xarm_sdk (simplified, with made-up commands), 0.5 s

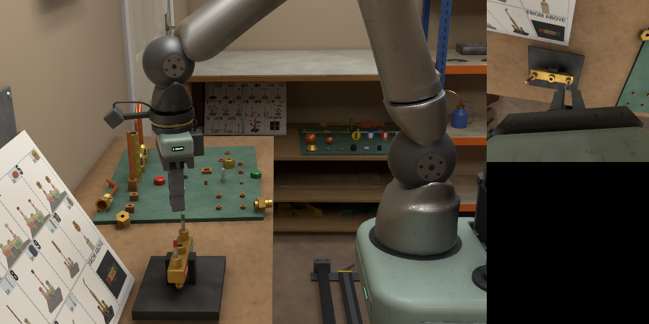R 451 140 142, 0 0 -100, 27 -96 0, 13. Base. Camera 291 1065 549, 5 -94 -35, -100 -5 -2
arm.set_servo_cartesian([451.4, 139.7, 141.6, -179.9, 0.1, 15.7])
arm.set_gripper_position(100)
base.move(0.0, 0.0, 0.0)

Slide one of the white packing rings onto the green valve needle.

arm.set_servo_cartesian([445.4, 137.5, 138.4, -179.9, 0.2, 15.7])
arm.set_gripper_position(3)
